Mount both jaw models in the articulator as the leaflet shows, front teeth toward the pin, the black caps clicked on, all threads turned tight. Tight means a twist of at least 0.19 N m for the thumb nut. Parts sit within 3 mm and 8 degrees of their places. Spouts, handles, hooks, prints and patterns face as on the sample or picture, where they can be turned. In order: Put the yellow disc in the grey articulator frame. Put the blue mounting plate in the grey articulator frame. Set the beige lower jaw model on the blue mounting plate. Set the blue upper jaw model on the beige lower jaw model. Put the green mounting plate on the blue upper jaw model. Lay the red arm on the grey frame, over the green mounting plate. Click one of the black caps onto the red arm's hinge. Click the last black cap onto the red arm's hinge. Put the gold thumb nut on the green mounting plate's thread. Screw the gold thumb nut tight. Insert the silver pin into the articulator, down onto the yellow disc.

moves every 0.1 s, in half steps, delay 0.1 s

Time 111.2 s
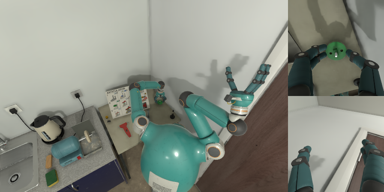C546 R592591366511423563535444425126t500425646i512574647m488574647e552660392 L526788503499600500600501493048t500534645i512469647m488468647e467701466

L515454426499526499500
L520452412499530499500
L525454406500534500500
L532456404500536500500e504462490
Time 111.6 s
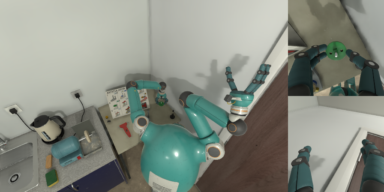C546 R592591366511423563535444425126t500425646i512574647m488574647e552660392 L530778487499600501596501473048t500534645i512469647m488468647e463693463

L539456405499536499500
L545456408497534500500
L547458415499532501500
L543464428500528500500
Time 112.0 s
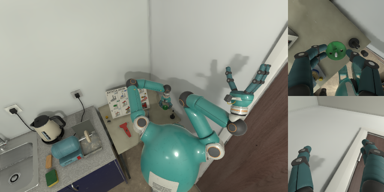C546 R592591366511423563535444425126t500425646i512574647m488574647e552660392 L537770469500600501588501452048t500534645i512469647m488468647e466688462

L535470442499524499500
L524480462497516500500
L515490478499508501500
L508496491500504500500
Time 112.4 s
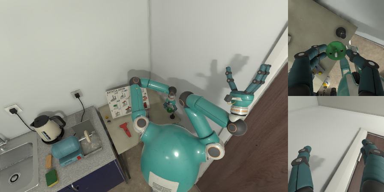C546 R592591366511423563535444425126t500425646i512574647m488574647e552660392 L545763456499600501578501437048t500534645i512469647m488468647e473684462

L503498497
L500500500499500499500
L500500500
B500500501
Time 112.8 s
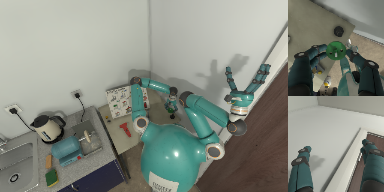C546 R592591366511423563535444425126t500425646i512574647m488574647e552660392 L545763455500600501577501436048t500534645i512469647m488468647e473684462

B499501508
B498502520
B496502535
B494503549
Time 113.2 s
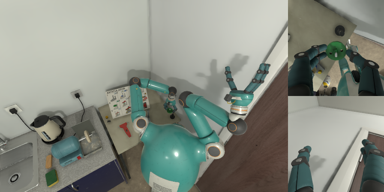C546 R591591367510423563537444426126t500425646i512574647m488574647e551660392 L542763455500600500579500438048t500534645i512469647m488468647e470684460

B493504560
B492505567
B491505572
B491505574
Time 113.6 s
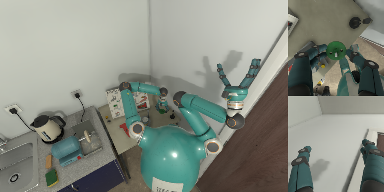C546 R585591376497423564550444434126t500425646i512574647m488574647e539660393 L520763453500600500589500455048t500534645i512469647m488468647e445684441

B491505572
B492505567
B493504559
B494503548
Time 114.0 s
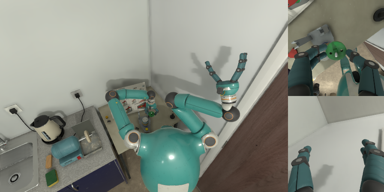C546 R576591383484423562563444446126t500425646i512574647m488574647e528660391 L497763445500600500597500474048t500534645i512469647m488468647e427684419

B496503535
B498502520
hold
hold
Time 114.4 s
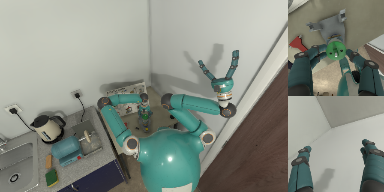C546 R572591386478423560567444452126t500425646i512574647m488574647e525660390 L487763441500600500599500483048t500534645i512469647m488468647e421684411

hold
hold
hold
hold
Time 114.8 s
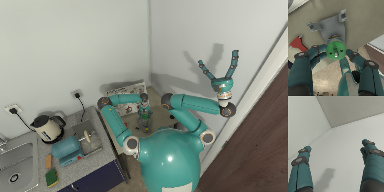C546 R572591386478423560567444452126t500425646i512574647m488574647e525660390 L487763441500600500599500483048t500534645i512469647m488468647e422684411

hold
L500506500
L499512499
L499516499
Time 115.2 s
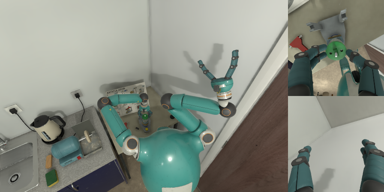C546 R572591386478423560567444452126t500425646i512574647m488574647e525660390 L487763441500600500599500483048t500534645i512469647m488468647e421684411

L497518500
L497516500501498501500
L500514500
L500508500
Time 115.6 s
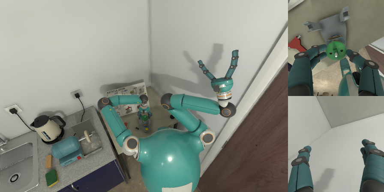C546 R572591386478423560567444452126t500425646i512574647m488574647e525660390 L487767441499600501599501483048t500534645i512469647m488468647e421686412

hold
hold
L500498500
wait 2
L500502500
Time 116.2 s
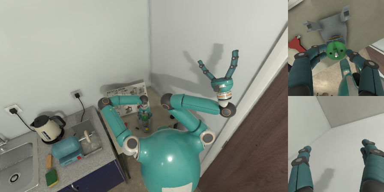C546 R572591386478423560567444452126t500425646i512574647m488574647e525660390 L487768441499600501599501484048t500534645i512469647m488468647e421686412

L500506500
L501508501497502500500
L501510501
L501510501
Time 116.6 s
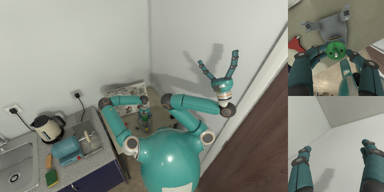C546 R572591386478423560567444452126t500425646i512574647m488574647e525660390 L487769441499600500599501483048t500534645i512469647m488468647e422687413

L500510500
L499510499
L499508499
L500506500
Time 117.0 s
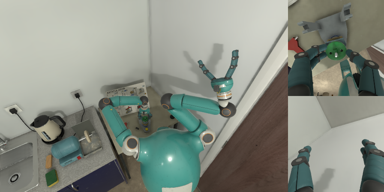C546 R572591386478423560567444452126t500425646i512574647m488574647e525660390 L487771441499600500598501483048t500534645i512469647m488468647e422688414

L500506500
hold
hold
L500500500
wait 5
Lt500487498i500510498m500511498
Lt500497502i500499502m500500502
Lt500517505i500486503m500487503
Lt500534502i500469503m500469503
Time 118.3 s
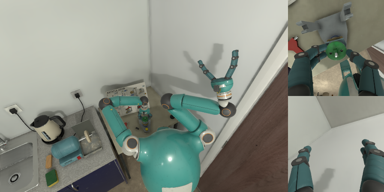C546 R572591386478423560567444452126t500425646i512574647m488574647e525660390 L487772441499600500598501483049t500535646i512469647m488468647e422689414

Lt500538498i500464499m500465499
Lt500525496
Lt500512496i500484496m500484496
Li500491498m500491498
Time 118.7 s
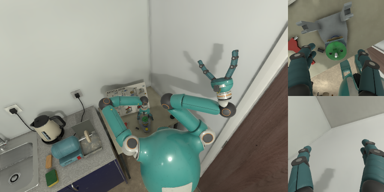C546 R572591386478423560567444452126t500425646i512574647m488574647e525660390 L487772441499600500599501483118t500571647i512435649m488435649e422689414

Lt500503499
hold
Lt500501500
L499494499
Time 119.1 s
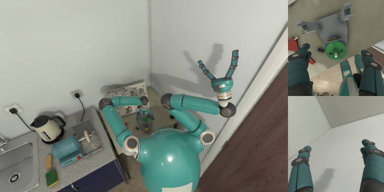C546 R572591386478423560567444452126t500425646i512574647m488574647e525660390 L487772441499600500598501483126t500575645i512426647m488426647e422689414

L496488499500498500500t500495500i500504500m500504500
L489478498500494500500t500488500i500512500m500512500
L479472496500490500500t500488500
L467468494500488500500t500490499i500510499m500510499
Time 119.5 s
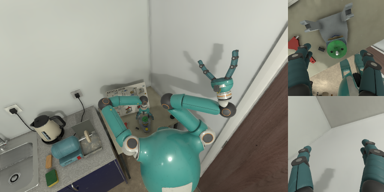C546 R572591386478423560567444452126t500425646i512574647m488574647e525660390 L485769441499600500599501486116t500568646i512434647m488434647e420687411

L460468493500484500500t500493499i500510499m500510499
L457472493500482500500t500494500i500511500m500511500
L456478492500482500500t500494500i500512500m500512500
L454486490499482499500t500494500i500512499m500512499
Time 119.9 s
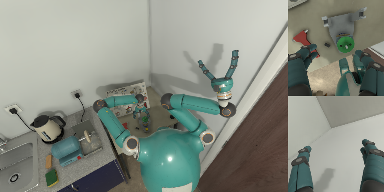C546 R572591386478423560567444452126t500425646i512574647m488574647e525660390 L477762439500600500600500497095t500558645i512446647m488446647e412684404

L456492492500482500500t500493500i500512495m500512495
L456500492500482500500t500492500i500512489m500512489
L456504492500480500500t500491500i500513485m500513485e472500466
L454512490500480500500t500491497i500507491m500507491e473504467
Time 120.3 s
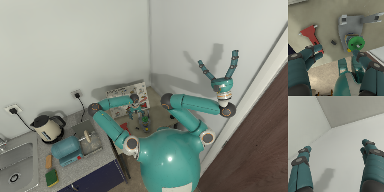C546 R572591386478423560567444452126t500425646i512574647m488574647e525660390 L467761437500600500599500511070t500550645i512462640m488462640e406685396

L456518492500482500500t500491493i500504494m500504494e476506470
L456526492500482500500t500491489i500502498
L454530493500482500500t500489487i500499500m500499500
L454540490499482501500t500492497i500501499m500501499
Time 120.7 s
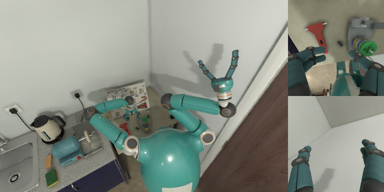C546 R572591386478423560567444452126t500425646i512574647m488574647e525660390 L458765436500600500597500525052t500538637i512469631m488469631e400687390

L454544493500482500500t500502502
L456552492500480500500t500501499i500501499m500501499
L456556492500480500500t500500497i500501499m500501499
L457562490501482501500t500494496i500504499m500504499
